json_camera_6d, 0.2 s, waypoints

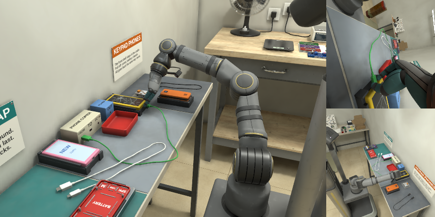R -64 -23 1091, -45 77 46, -11 46 -88, 6, tips 17 27 104, 13 53 106, 6 38 52. Base. Camera 1377, 0 -89 -46
{"arm": {"position": [-0.064, -0.023, 1.091], "rotation": [0.886, 0.448, 0.123, -0.110, 0.459, -0.882], "gripper": 0.006, "thumb": [0.017, 0.027, 0.104], "index": [0.013, 0.053, 0.106], "middle": [0.006, 0.038, 0.052]}, "base": [0.000, 0.000, 0.000]}

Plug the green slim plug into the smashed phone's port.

{"arm": {"position": [-0.062, -0.035, 1.085], "rotation": [0.885, 0.449, 0.122, -0.111, 0.459, -0.882], "gripper": 0.020, "thumb": [0.013, 0.017, 0.105], "index": [0.012, 0.061, 0.105], "middle": [0.006, 0.037, 0.058]}, "base": [0.000, 0.000, -0.001]}
